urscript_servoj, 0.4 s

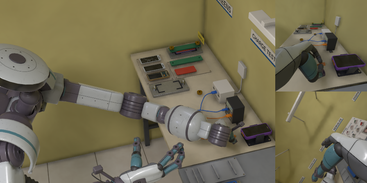R joints 46 56 16 130 -100 40 -90, 636 -288 502, 31 95 8, 95 -31 5, 119, tips 21 -14 152, 30 130 154, 6 130 155. L joints 93 11 -56 58 6 -112 148, 965 195 42, 49 21 -84, 38 -92 0, 0, tips 25 -42 133, 28 -68 136, 9 -56 79. Torso joints 390. Base. Camera 668 -1231 1483, -7 78 -63, 100 3 -7
servoj([0.7973, 0.9730, 0.2849, 2.2606, -1.7404, 0.6949, -1.5665]) # right
rq_move(0) # right
set_thumb([0.021, -0.014, 0.152]) # right
set_index([0.030, 0.130, 0.154]) # right
set_middle([0.006, 0.130, 0.155]) # right
servoj([1.6268, 0.1936, -0.9858, 1.0104, 0.1002, -1.9520, 2.5823]) # left
rq_move(255) # left
set_thumb([0.025, -0.042, 0.133]) # left
set_index([0.028, -0.068, 0.136]) # left
set_middle([0.009, -0.056, 0.079]) # left
set_torso([0.390])
set_base([0.000, 0.000, 0.0000])

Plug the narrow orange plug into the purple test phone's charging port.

servoj([0.7973, 0.9730, 0.2852, 2.2605, -1.7396, 0.6948, -1.5670]) # right
servoj([1.6376, 0.1781, -0.9859, 0.9562, 0.0915, -1.9149, 2.5784]) # left
set_thumb([0.026, -0.048, 0.130]) # left
set_index([0.029, -0.061, 0.132]) # left
set_base([0.000, 0.000, -0.0001])
